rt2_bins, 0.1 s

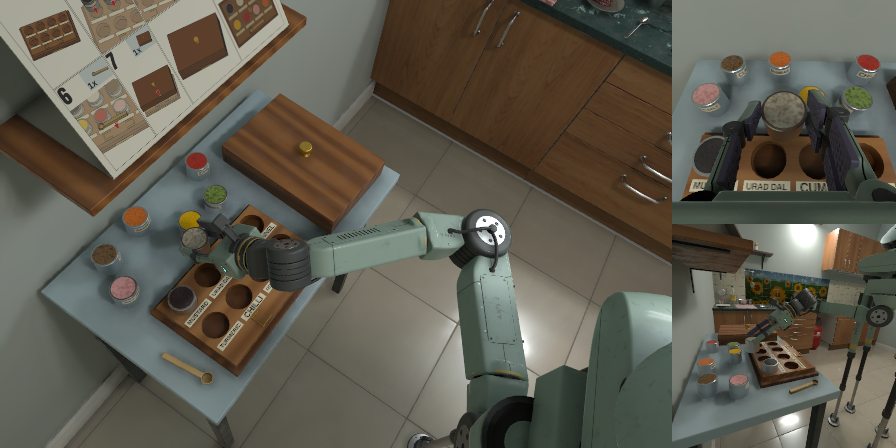R 824 -194 877, 80 -18 -57, -23 -97 0, 51. Base. Camera 535 190 1775, 5 -50 -86, -94 -32 13

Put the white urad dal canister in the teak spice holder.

0 122 134 123 127 127 127 167 128 128 128
